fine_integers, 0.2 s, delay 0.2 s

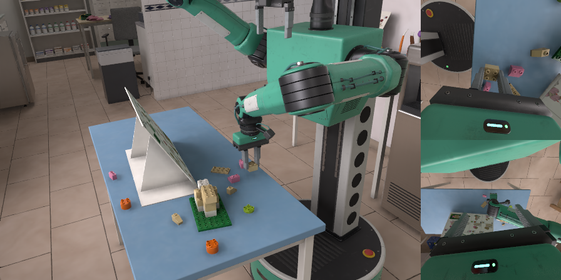R 260 -5 467, 0 0 -100, 0 100 0, 110. L 352 -6 45, -1 0 -100, 98 -19 -1, 30. Base. Camera 1025 807 645, -48 -76 -43, -83 56 -6
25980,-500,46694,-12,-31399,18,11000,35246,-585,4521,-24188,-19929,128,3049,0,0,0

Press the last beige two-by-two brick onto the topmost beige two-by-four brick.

25980,-487,46705,-12,-31400,29,11000,40951,1404,9534,-24707,-19270,118,2050,0,-2,-4
